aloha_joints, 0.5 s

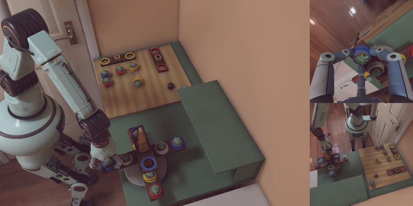R joints 45 24 111 7 40 -81, 314 -327 138, 0 0 -100, 86 51 0, 47, tips 0 -30 146, 27 16 146, -29 17 146. Torso joints 292. Base. Camera 473 -900 1130, 4 65 -76, 99 -11 -4
[0.790, 0.424, 1.932, 0.128, 0.704, -1.417, 0.33, 0.000, -0.030, 0.146, 0.027, 0.016, 0.146, -0.029, 0.017, 0.146, 0.292, 0.000, 0.000, 0.000]

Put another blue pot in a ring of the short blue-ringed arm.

[0.789, 0.388, 1.919, 0.121, 0.751, -1.406, 0.40, 0.000, -0.036, 0.146, 0.032, 0.018, 0.146, -0.031, 0.018, 0.146, 0.292, 0.000, 0.000, 0.000]
